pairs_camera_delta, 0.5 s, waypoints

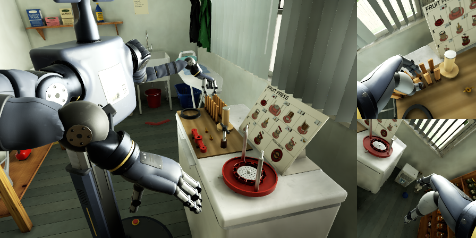R -29 164 426, 4 88 46, 99 -11 12, 96, tips 15 -12 123, 21 106 124, 4 106 125, -13 107 122, -28 104 102. L 192 -154 1325, 12 98 18, -98 14 -11, 24, tips 15 -27 124, 24 -66 125, 6 -66 126, -10 -41 66, -21 -39 59. Base. Camera 667, -5 -89 -46

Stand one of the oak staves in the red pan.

R: position x=+0 y=+0 z=+0 | L: position x=-6 y=-49 z=+131 rotation rx=-4.0 ry=-1.4 rz=-0.2 grip=+1 thumb thumb_x=+0 thumb_y=+0 thumb_z=+1 index index_x=+0 index_y=+0 index_z=+0 middle middle_x=+0 middle_y=+0 middle_z=+0 ring ring_x=+0 ring_y=+0 ring_z=+0 little little_x=+0 little_y=+0 little_z=-1 | base forward=+0 left=+0 turn_left=+0.0
